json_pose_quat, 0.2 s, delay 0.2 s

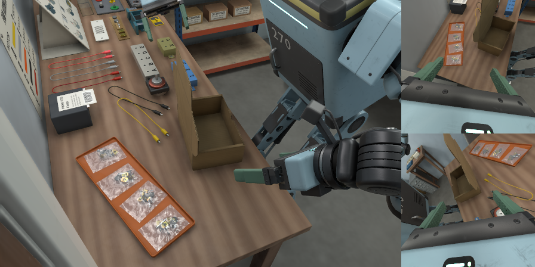R 397 -246 244, 7 81 -58, 90 -30 -31, 110. L 432 350 287, 30 -67 -68, -95 -15 -27, 110. Base. Camera 684 603 729, -30 -62 -73, -91 42 2
{"right": {"position": [0.397, -0.246, 0.244], "rotation": [0.370, -0.757, -0.464, -0.273], "gripper": 0.110}, "left": {"position": [0.432, 0.350, 0.287], "rotation": [0.151, 0.662, -0.633, 0.372], "gripper": 0.110}, "base": [0.000, 0.000, 0.000]}

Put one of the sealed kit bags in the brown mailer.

{"right": {"position": [0.434, -0.196, 0.285], "rotation": [0.309, -0.814, -0.396, -0.292], "gripper": 0.074}, "left": {"position": [0.478, 0.322, 0.279], "rotation": [0.151, 0.735, -0.554, 0.360], "gripper": 0.074}}
